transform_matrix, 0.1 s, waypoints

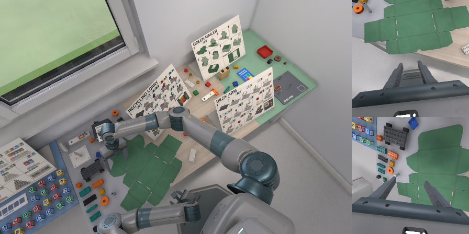R 664 10 155, -11 40 -91, -23 -90 -37, 100. L 304 -15 63, 42 0 -91, 0 -100 0, 52. Base. Camera 211 -48 1197, 29 -31 -91, -84 -54 -8
right matrix: 0.968 -0.228 -0.105 0.664 -0.168 -0.901 0.401 0.010 -0.186 -0.370 -0.910 0.155; gripper: 0.100
left matrix: 0.906 0.003 0.423 0.304 0.002 -1.000 0.004 -0.015 0.423 -0.002 -0.906 0.063; gripper: 0.052
base: 0.000 0.000 0.000

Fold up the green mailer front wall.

right matrix: 0.908 -0.002 -0.419 0.595 -0.001 -1.000 0.002 -0.076 -0.419 -0.002 -0.908 0.100
left matrix: 0.906 0.003 0.423 0.304 0.002 -1.000 0.004 -0.015 0.423 -0.003 -0.906 0.063
